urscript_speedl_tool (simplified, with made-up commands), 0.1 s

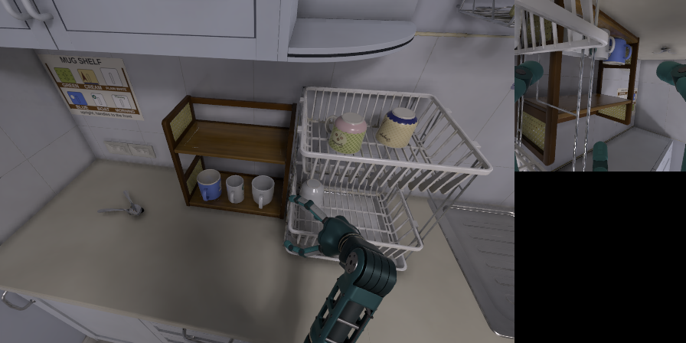R 118 516 386, -58 40 71, -81 -38 -45, 124, tips 0 -71 153, 61 35 153, -61 35 153. Base. Head -1 41. Camera 725, 0 66 75, 100 0 0

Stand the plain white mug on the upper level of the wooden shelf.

speedl(in_tool([-0.086, -0.154, 0.010, -0.04, 0.03, 0.09]), a=5)
rq_move(40)
set_thumb([0.000, 0.000, 0.000])
set_index([0.000, 0.000, 0.000])
set_middle([0.000, 0.000, 0.000])
set_base([0.000, 0.000, 0.00])
set_head([0.00, 0.00])
